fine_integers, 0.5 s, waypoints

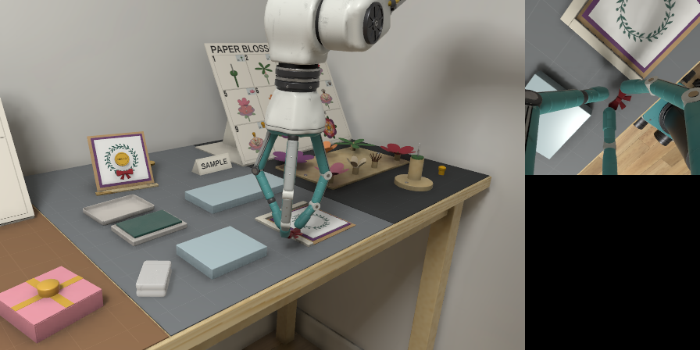R 419 -45 38, 0 -1 -100, -99 -13 0, 20, tips 0 -11 197, 18 7 199, -18 6 199. Base. Camera 43 435 329, 63 -70 -33, -73 -68 4
41871,-4472,3753,23531,-20740,46,2029,0,-1134,19727,1798,668,19909,-1812,609,19897,0,0,0

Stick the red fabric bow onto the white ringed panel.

42521,-13511,3330,21505,-22856,-25,562,0,-1113,19739,774,511,19662,-840,438,19651,0,-4,2
